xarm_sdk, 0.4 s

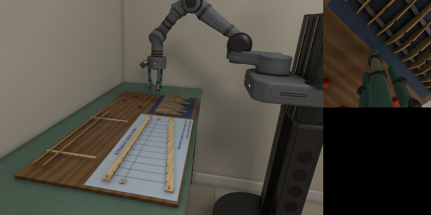R 597 -145 863, 0 0 -100, -100 0 0, 38. Base. Camera 332 1069 1224, 17 -92 -34, -98 -20 4
arm.set_servo_cartesian([597.2, -145.1, 862.6, -179.9, -0.1, -89.9])
arm.set_gripper_position(253)
base.move(0.0, 0.0, 0.0)

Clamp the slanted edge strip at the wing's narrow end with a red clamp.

arm.set_servo_cartesian([593.9, -148.2, 845.5, -179.9, -0.1, -89.9])
base.move(0.0, -0.1, 0.0)
